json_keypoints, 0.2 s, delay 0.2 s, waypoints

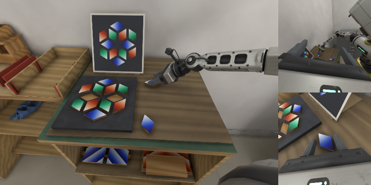R 551 -315 42, 60 47 -64, 62 -79 0, 57. L 402 184 503, -3 -100 -7, -93 5 -37, 110. Base. Head -25 43. Camera 115 -35 432, 66 -31 -68, -42 -91 0
{"right": {"points": [478.7, -371.5, 118.8, 527.1, -284.5, 41.6, 574.5, -344.9, 41.4]}, "left": {"points": [405.7, 303.4, 511.4, 342.0, 187.1, 479.2, 462.8, 180.4, 526.7]}, "base": [0.0, 0.0, 0.000], "head": [-0.433, 0.752]}

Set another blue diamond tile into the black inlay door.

{"right": {"points": [478.3, -371.1, 108.7, 527.3, -284.4, 31.5, 574.4, -345.1, 31.5]}, "left": {"points": [405.6, 303.6, 511.3, 341.9, 187.2, 479.2, 462.7, 180.6, 526.7]}}
